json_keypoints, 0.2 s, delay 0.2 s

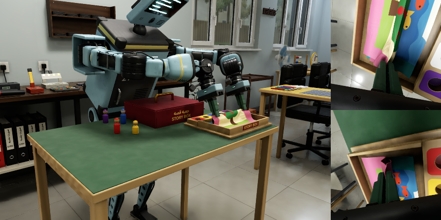R 591 68 69, 40 0 -92, -92 0 -40, 3. L 592 270 71, 40 -1 -92, -92 0 -40, 3. Base. Camera 1279 -818 343, -73 64 -23, 65 76 1
{"right": {"points": [542.3, 68.3, 178.7, 600.9, 68.2, 73.5, 580.3, 68.2, 64.4]}, "left": {"points": [543.8, 270.8, 180.4, 581.5, 270.1, 66.0, 602.4, 270.0, 75.1]}, "base": [0.0, 0.0, 0.000]}

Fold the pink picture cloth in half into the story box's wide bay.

{"right": {"points": [525.5, 68.4, 157.5, 581.8, 68.6, 50.7, 558.5, 68.7, 41.4]}, "left": {"points": [526.6, 270.5, 159.5, 559.3, 270.4, 43.4, 582.9, 270.3, 52.8]}, "base": [0.0, -0.2, 0.000]}
